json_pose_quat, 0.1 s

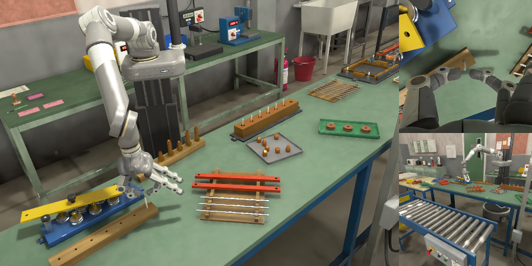R 725 2 88, 0 5 -100, -1 100 5, 14, tips 0 -20 158, 30 125 156, 0 18 160, -30 124 157. Base. Camera 1590 191 801, -87 2 -50, 7 99 -9
{"arm": {"position": [0.725, 0.002, 0.088], "rotation": [0.001, 0.005, -1.000, -0.027], "gripper": 0.014, "thumb": [0.000, -0.020, 0.158], "index": [0.030, 0.125, 0.156], "middle": [0.000, 0.018, 0.160], "ring": [-0.030, 0.124, 0.157]}, "base": [0.000, 0.000, 0.000]}

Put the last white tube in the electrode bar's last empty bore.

{"arm": {"position": [0.726, 0.003, 0.072], "ring": [-0.030, 0.125, 0.157]}}
